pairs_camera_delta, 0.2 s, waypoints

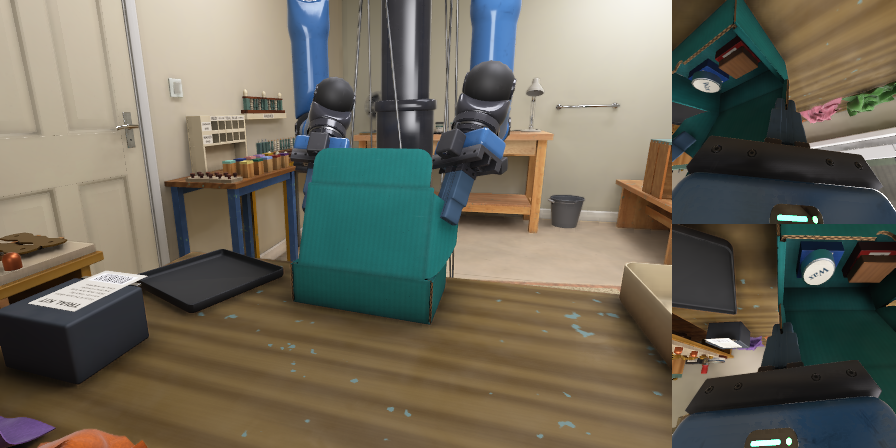R -41 -30 677, -17 91 -37, 98 10 -18, 2. L 161 -14 588, -35 91 -24, 51 -3 -86, 2. Base. Camera 288, -2 -97 -26

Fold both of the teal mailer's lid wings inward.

R: position x=+1 y=+0 z=+0 rotation rx=-0.6 ry=+2.7 rz=-0.3 grip=-2 | L: position x=-3 y=+0 z=+3 rotation rx=+0.8 ry=-7.7 rz=+0.7 grip=-2 | base forward=+0 left=+0 turn_left=+0.0
